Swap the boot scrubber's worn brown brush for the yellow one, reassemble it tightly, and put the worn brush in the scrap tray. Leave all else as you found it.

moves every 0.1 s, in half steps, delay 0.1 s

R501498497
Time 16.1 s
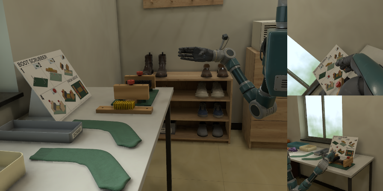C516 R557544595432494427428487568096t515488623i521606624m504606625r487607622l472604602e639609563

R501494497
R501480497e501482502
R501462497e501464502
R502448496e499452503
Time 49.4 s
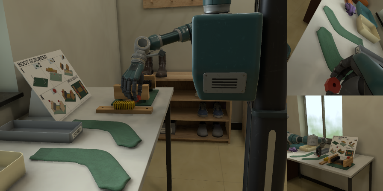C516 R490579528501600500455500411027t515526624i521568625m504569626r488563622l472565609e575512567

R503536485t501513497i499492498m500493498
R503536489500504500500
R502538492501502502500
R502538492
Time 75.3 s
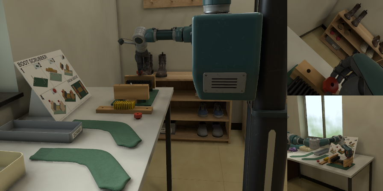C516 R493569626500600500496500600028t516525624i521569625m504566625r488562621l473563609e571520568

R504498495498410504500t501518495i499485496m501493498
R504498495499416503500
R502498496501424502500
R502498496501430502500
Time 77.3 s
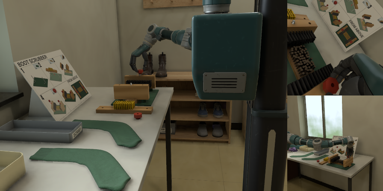C516 R493568626500600499406500465028t515524624i521568626m504566625r488562621l473563609e557525569

R504488500500508500500
R510472506500520500500
R520476518500542500500
R529494529500566500500
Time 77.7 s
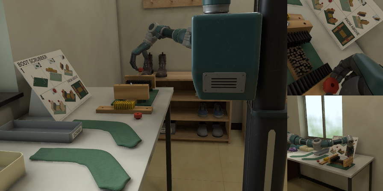C516 R494565628500600499403500474028t515524624i521568625m504566625r488562621l473563609e559524569

R534512538500580500500t501515496m500496499
R535520540501584502500t502518496i499489497
R531526537501580502500t502520495i499487497m500495499
R528530532501570502500i499487496e522470494
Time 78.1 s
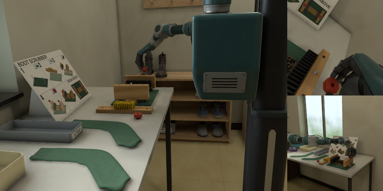C516 R501568636500600499404500530028t515524624i521568626m504566625r488562621l473563609e574513568

R521534525501554502500i499486496
R515534517501538502500t502516496i499487497
R511536510500524500500t501514496i499489497m501495498
R507536505500514500500t501513497m501496498
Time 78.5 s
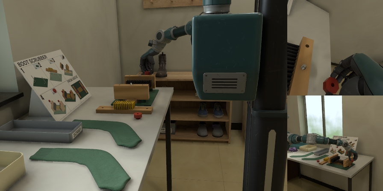C516 R505575642499600499421500561028t515524624i521568626m504566626r488562621l473563609e577508567

R503536501500508500500
R502538499i500490497m500497499
R502538496
R501536497
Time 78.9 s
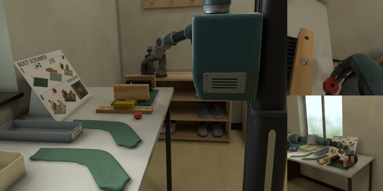C516 R505583642499600499424500565028t515524624i521568625m504566625r488562621l473563609e576510567

R500536496
R501538497
R503534498
R502530496
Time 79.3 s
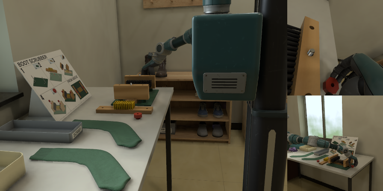C516 R505591642499600499424500565028t515524624i521568625m504566625r488562621l473563609e574514568

R500522496t501506499i499495499m500498500
R501512497t500499500i500501500m500501500
Rr500501500l500501500
Rt500499500i500502500m500502500r500502500l500502500
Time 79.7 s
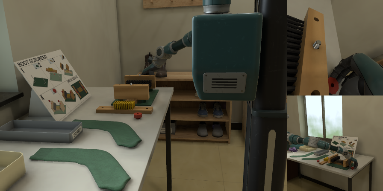C516 R505596642499600499424500565031t515522624i521569625m504567625r488562621l473563609e573517568

Rt500498500i500502500m500502500r500503500l500503500
Rt500497500i500503500m500504500r500504500l500504500
Rt500493500i500507500m500510500r500511500l500513500
Rt500495500r500512500l500513500
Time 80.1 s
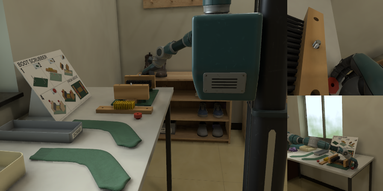C516 R505596642499600499424500565036t515520624i521572626m504570625r488566621l472567609e573517568

Rr500511500l500510500
Rl500505500
Rl500502500
R499498498
